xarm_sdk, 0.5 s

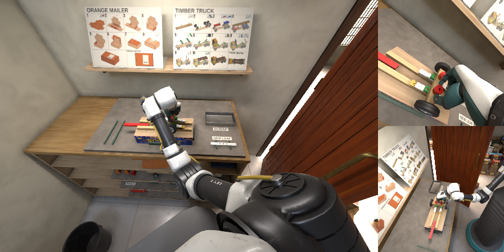R 572 -255 190, 0 2 -100, 82 -58 -1, 16, tips 15 25 124, 15 68 125, 7 43 70, -9 40 62, -21 39 55. Base. Head -33 46. Camera 60 -46 689, 59 -37 -72, -54 -84 0
arm.set_servo_cartesian([571.6, -255.3, 189.9, -179.3, -0.7, 54.9])
arm.set_gripper_position(141)
arm.move_thumb(15.1, 24.6, 124.4)
arm.move_index(15.2, 68.0, 124.9)
arm.move_middle(6.7, 43.1, 69.8)
arm.move_ring(-9.5, 40.3, 61.8)
arm.move_little(-21.5, 39.4, 55.4)
base.move(0.0, 0.0, 0.0)
head.move(-32.5, 45.9)

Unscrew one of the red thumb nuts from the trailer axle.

arm.set_servo_cartesian([571.0, -255.4, 190.1, -179.9, 0.0, -4.1])
arm.set_gripper_position(70)
arm.move_thumb(15.1, 30.6, 124.4)
arm.move_index(15.2, 63.1, 125.3)
arm.move_middle(5.7, 43.5, 73.9)
arm.move_ring(-10.4, 40.2, 66.4)
arm.move_little(-21.5, 39.4, 59.9)
base.move(0.0, 0.2, 0.0)
